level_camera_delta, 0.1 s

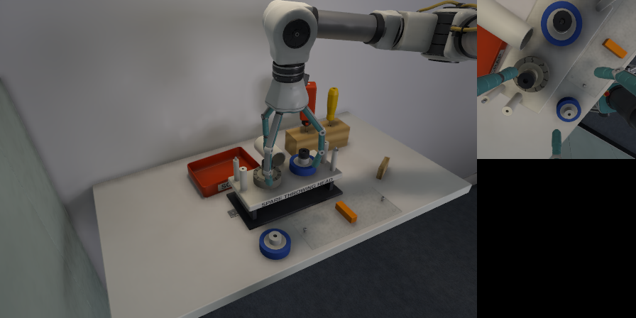R 83 433 584, 0 100 0, 48 0 -88, 126, tips 0 -70 199, 60 34 200, -60 35 200. Base. Camera 586, -3 58 81, 100 4 0

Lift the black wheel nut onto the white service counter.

R473510532500500500501t500500500i500500500m500499500 B500500500
